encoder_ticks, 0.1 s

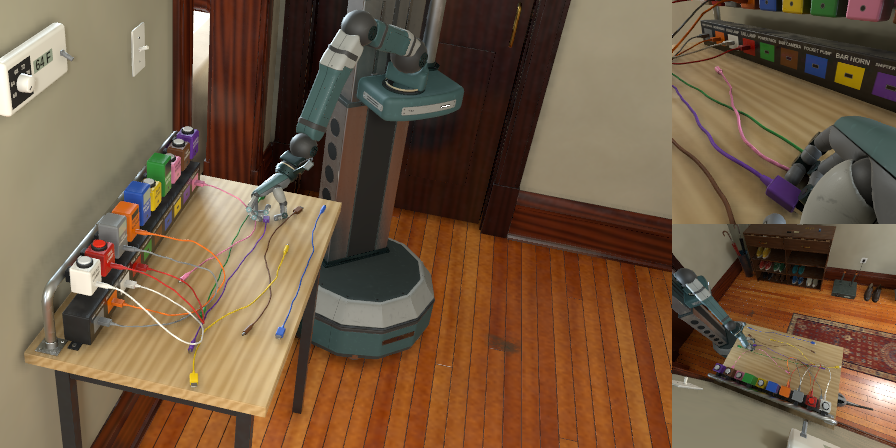R joints 66 57 95 -22 53, 365 -610 -2, 59 -17 -79, -27 -96 0, 17, tips 17 25 106, 17 70 107, 7 44 74. Torso joints 629. Base. Camera 1969 -1476 1216, -69 47 -55, 49 86 11
2804,2694,3127,1792,2646,17,17,25,106,17,70,107,7,44,74,629,0,0,2048

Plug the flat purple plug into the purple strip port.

2803,2697,3124,1792,2646,18,17,24,107,17,70,107,7,44,75,628,0,0,2048
